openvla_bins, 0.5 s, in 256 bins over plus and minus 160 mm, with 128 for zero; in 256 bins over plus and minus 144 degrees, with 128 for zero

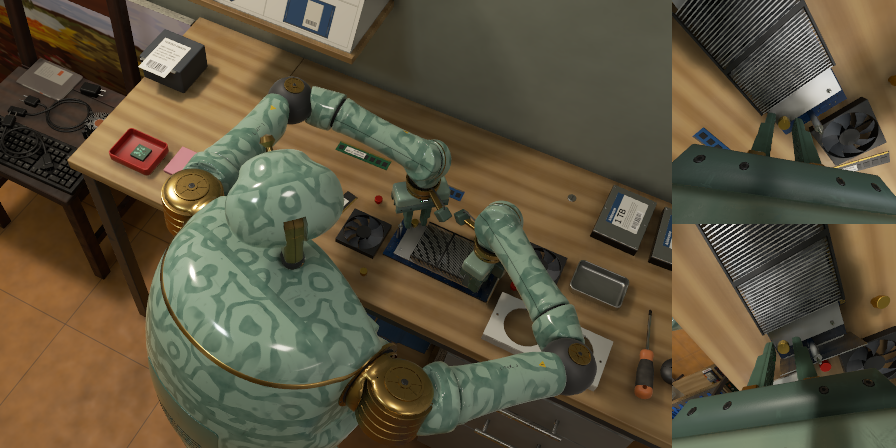R 293 116 1591, -3 55 83, 65 -62 43, 25. L 172 -7 1669, -2 56 83, -98 17 -14, 25. Base. Camera 1419, 2 -56 -83

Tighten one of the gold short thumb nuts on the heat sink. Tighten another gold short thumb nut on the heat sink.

128 128 128 129 97 80 57 127 128 129 129 96 81 57 128 128 128
